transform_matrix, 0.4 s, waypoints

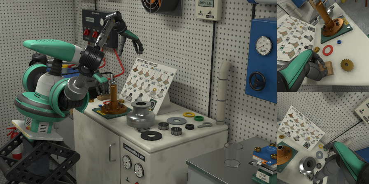R 455 -201 1210, 0 0 -100, 100 0 0, 96, tips 15 -12 123, 21 106 124, 4 106 125, -13 107 122, -28 104 102. L 531 255 853, 1 0 -100, -34 94 0, 7, tips 15 -31 124, 16 -64 125, 6 -43 74, -10 -40 66, -22 -39 59. Base. Camera -666 -1873 1595, 55 78 -29, 82 -58 0
right matrix: -0.001 1.000 -0.003 0.455 1.000 0.001 -0.001 -0.201 -0.001 -0.003 -1.000 1.210; gripper: 0.096; thumb: 0.015 -0.012 0.123; index: 0.021 0.106 0.124; middle: 0.004 0.106 0.125; ring: -0.013 0.107 0.122; little: -0.028 0.104 0.102
left matrix: -0.942 -0.337 0.006 0.531 -0.337 0.942 -0.001 0.255 -0.005 -0.002 -1.000 0.853; gripper: 0.007; thumb: 0.015 -0.031 0.124; index: 0.016 -0.064 0.125; middle: 0.006 -0.043 0.074; ring: -0.010 -0.040 0.066; little: -0.022 -0.039 0.059
base: 0.000 0.000 0.000

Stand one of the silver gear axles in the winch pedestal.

right matrix: -0.001 1.000 -0.003 0.455 1.000 0.001 -0.001 -0.201 -0.001 -0.003 -1.000 1.209
left matrix: -0.942 -0.337 0.006 0.531 -0.337 0.942 0.000 0.255 -0.006 -0.002 -1.000 0.853; gripper: 0.000; thumb: 0.015 -0.035 0.124; index: 0.016 -0.057 0.125; middle: 0.007 -0.043 0.074; little: -0.021 -0.039 0.059
